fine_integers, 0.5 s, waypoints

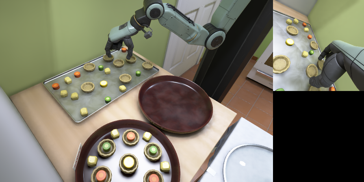R 522 -322 72, -6 -10 -99, 66 -75 3, 45, tips 20 12 149, 20 100 150, 8 53 90, -13 49 80. Base. Camera 969 167 511, -54 -44 -71, -68 73 7
52246,-32185,7153,28729,10817,-1413,4471,1973,1243,14869,1964,9979,15012,819,5270,8988,-1314,4881,7966,0,0,0

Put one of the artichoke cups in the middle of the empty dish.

51823,-32861,6862,28482,10630,-2298,4448,1969,1259,14871,1962,9954,15012,817,5270,8998,-1313,4896,7980,-1,0,1
